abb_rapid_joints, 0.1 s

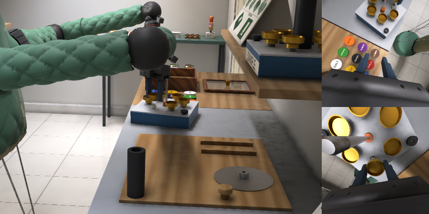R joints 101 3 -95 100 -80 84 -136, 598 268 104, 0 0 -100, 79 -62 0, 46. L joints 123 95 -107 110 117 -91 -56, 571 600 197, 12 -47 -88, -97 -25 1, 37. Torso joints 530. Base. Camera 713 -1441 547, -5 96 -27, 100 6 3
T_ROB_R: MoveAbsJ [101.1,3.4,-94.5,100.0,-80.2,84.1,-136.1], vmax, fine, tool0;
T_ROB_R: g_MoveTo 45.6;
T_ROB_L: MoveAbsJ [123.4,94.8,-106.8,109.8,117.3,-90.9,-55.8], vmax, fine, tool0;
T_ROB_L: g_MoveTo 36.6;
Set_torso [529.7];
Set_base [0.0,0.0,0.0];

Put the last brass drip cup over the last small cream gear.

T_ROB_R: MoveAbsJ [100.6,2.7,-94.7,99.5,-80.6,83.9,-136.7], vmax, fine, tool0;
T_ROB_R: g_MoveTo 35.7;
T_ROB_L: MoveAbsJ [123.4,94.7,-106.7,109.9,117.3,-90.9,-55.7], vmax, fine, tool0;
Set_base [0.0,0.1,0.0];
